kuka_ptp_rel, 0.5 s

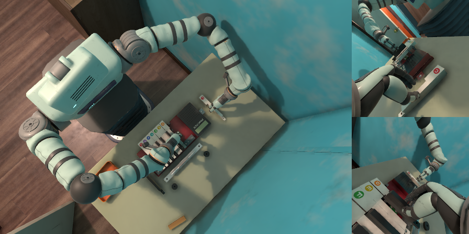R joints 130 27 -124 97 -1 14 104, 455 103 94, 0 5 -100, 1 100 5, 6, tips 13 30 104, 20 48 106, 6 48 105. L joints 48 82 -47 85 157 -83 -67, 477 357 41, -1 -14 -99, 1 99 -14, 16, tips 13 -25 104, 20 -54 105, 6 -54 105. Torso joints 164. Base. Camera 477 69 1208, -8 10 -99, 71 71 1

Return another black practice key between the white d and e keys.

R: PTP_REL {A1 -2.14, A2 0.46, A3 0.71, A4 -0.83, A5 0.47, A6 0.31, A7 -0.20}
R: GRIP(0.0)
L: PTP_REL {A1 -1.06, A2 -0.90, A3 0.04, A4 -0.35, A5 -1.50, A6 1.62, A7 -1.09}
L: GRIP(19.2)
L: SET_thumb({thumb_x -0.1, thumb_y 1.8, thumb_z 0.0})
L: SET_index({index_x 0.0, index_y -1.9, index_z 0.0})
L: SET_middle({middle_x 0.0, middle_y -0.9, middle_z 0.0})
